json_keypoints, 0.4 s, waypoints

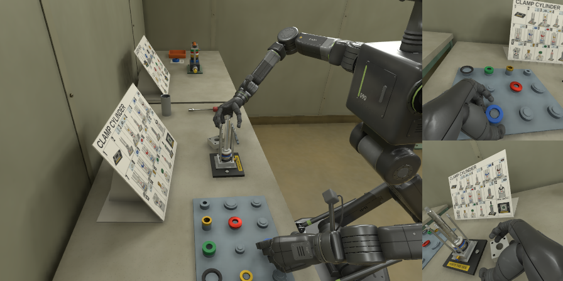R 511 -185 83, 0 85 -53, 100 0 0, 60, tips 15 9 124, 24 84 125, 6 84 125, -10 40 66, -22 39 59. L 472 340 27, 13 -66 -74, -98 -19 0, 33, tips 15 -14 124, 15 -79 126, 6 -43 75, -10 -40 66, -22 -39 59. Base. Camera 678 780 614, -8 -85 -53, -100 8 2
{"right": {"points": [510.9, -286.7, 147.1, 471.2, -185.1, 83.1, 550.8, -185.1, 83.3], "thumb": [15.0, 9.3, 124.4], "index": [23.8, 84.1, 125.4], "middle": [6.4, 83.8, 125.1], "ring": [-9.6, 40.3, 65.8], "little": [-21.6, 38.7, 59.4]}, "left": {"points": [456.6, 418.8, 115.8, 446.1, 334.8, 26.8, 497.7, 345.0, 26.6], "thumb": [15.3, -13.8, 124.2], "index": [14.8, -79.4, 125.5], "middle": [6.3, -43.3, 74.6], "ring": [-9.7, -39.8, 66.1], "little": [-21.7, -39.3, 59.1]}, "base": [0.0, 0.0, 0.000]}

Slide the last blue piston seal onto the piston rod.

{"right": {"points": [510.9, -286.8, 147.1, 471.2, -185.1, 83.3, 550.8, -185.1, 83.3], "thumb": [15.1, 8.5, 124.4], "index": [23.8, 83.3, 125.4], "middle": [6.5, 83.1, 125.1], "ring": [-9.7, 41.1, 65.3], "little": [-21.4, 38.7, 59.5]}, "left": {"points": [457.4, 419.0, 106.2, 447.2, 335.0, 17.2, 498.4, 345.2, 17.0], "thumb": [15.3, -15.2, 124.2], "index": [14.8, -78.0, 125.5], "middle": [5.5, -43.3, 74.2], "ring": [-9.7, -39.7, 66.1], "little": [-20.6, -39.3, 60.1]}}
